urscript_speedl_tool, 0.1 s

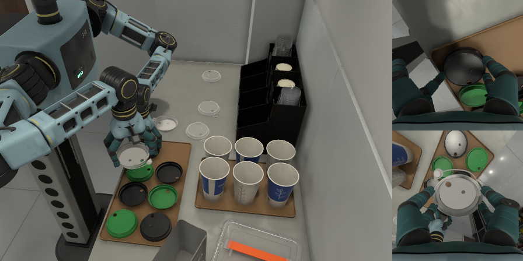R -174 636 619, 0 100 -1, -90 0 -44, 81, tips 18 -48 131, 19 49 131, -19 50 131, -19 -49 131. L -188 825 847, 0 100 -1, 88 0 -47, 112, tips 19 51 132, 19 -92 115, -19 -31 132, -19 59 131. Base. Camera 855, 0 67 74, 100 0 0

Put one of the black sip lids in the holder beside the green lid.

speedl(in_tool([0.000, 0.000, 0.000, 0.00, 0.00, 0.00]), a=5) # right
rq_move(104) # right
set_thumb([0.000, 0.000, 0.000]) # right
set_index([0.000, 0.000, 0.000]) # right
set_middle([0.000, 0.000, 0.000]) # right
set_ring([0.000, 0.000, 0.000]) # right
speedl(in_tool([0.080, 0.024, -0.144, -0.04, 0.03, -0.06]), a=5) # left
rq_move(0) # left
set_thumb([0.000, 0.000, 0.000]) # left
set_index([0.000, 0.000, 0.000]) # left
set_middle([0.000, 0.000, 0.000]) # left
set_ring([0.000, 0.000, 0.000]) # left
set_base([0.000, 0.000, 0.00])
